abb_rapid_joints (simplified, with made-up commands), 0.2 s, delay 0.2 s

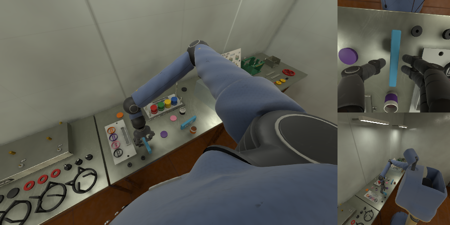R joints 81 29 -115 119 -68 -21 89, 530 -85 71, -1 0 -100, 1 100 0, 39, tips 0 -32 176, 15 30 178, -15 30 178. Torso joints 929. Base. Head -30 52. Camera 122 -43 888, 53 -31 -79, -50 -86 0
MoveAbsJ [80.9,29.0,-114.7,119.4,-68.0,-20.8,88.8], v10, fine, tool0;
g_MoveTo 39.3;
Set_thumb [0.0,-31.5,176.4];
Set_index [15.2,30.2,178.2];
Set_middle [-15.2,30.4,178.2];
Set_torso [929.4];
Set_base [0.0,0.0,0.0];
Set_head [-30.3,52.0];

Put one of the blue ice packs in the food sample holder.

MoveAbsJ [79.3,29.0,-115.1,118.1,-67.0,-22.2,87.3], v40, fine, tool0;
g_MoveTo 31.0;
Set_thumb [0.0,-26.1,175.2];
Set_index [15.2,25.5,177.0];
Set_middle [-15.2,25.6,177.0];
Set_head [-30.2,52.0];
